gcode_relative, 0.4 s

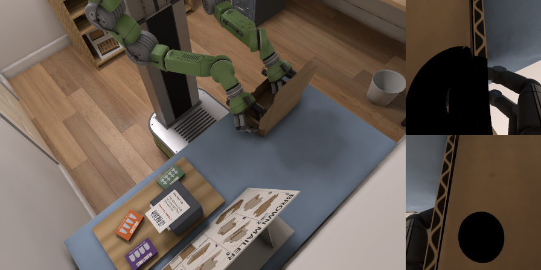R 556 -65 23, 75 -5 -67, 0 100 -7, 5, tips 18 -9 128, 18 13 126, -18 12 128, -18 -9 129. L 550 149 26, 75 6 -66, -3 100 5, 6, tips 18 7 128, 18 -14 125, -18 -12 129, -18 9 130. Base. Camera 903 -532 939, -44 29 -85, 67 74 -9

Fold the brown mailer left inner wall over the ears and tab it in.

T1 G91 G1 X-0.3 Y0.0 Z0.2 A0.0 B0.0 C0.0 S0.0
T2 G91 G1 X-0.1 Y0.4 Z-6.3 A0.2 B-0.3 C0.2 S4.3
T2 M100 (thumb) 0.0 1.4 0.9
T2 M100 (index) 0.0 -3.7 2.7
T2 M100 (middle) 0.0 -0.8 1.0
T2 M100 (ring) 0.0 1.6 1.7
